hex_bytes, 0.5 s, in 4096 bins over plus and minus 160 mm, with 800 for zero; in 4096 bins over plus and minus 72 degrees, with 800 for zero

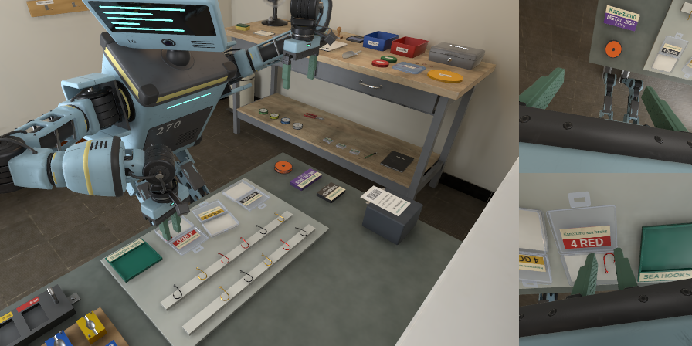R -212 641 646, 1 100 2, -58 2 -82, 24. L 128 370 1026, 0 100 0, -69 0 -72, 110. Base. Camera 687, 1 57 82, 100 -2 0

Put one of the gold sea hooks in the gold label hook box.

E679387FD7F67FE89BBF8800800800800800800000800800800
